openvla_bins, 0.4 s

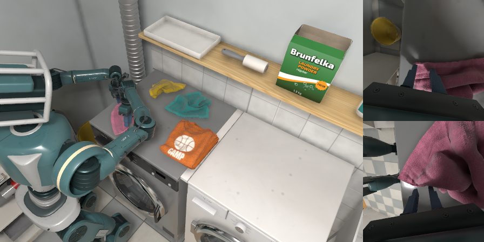R -276 9 1463, -10 82 56, 31 -51 80, 26. L -335 -102 1586, -1 67 74, 80 45 -40, 32. Base. Camera 1998, 1 -66 -75

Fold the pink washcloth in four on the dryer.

127 129 126 128 128 128 35 128 130 130 128 128 128 75 128 128 128
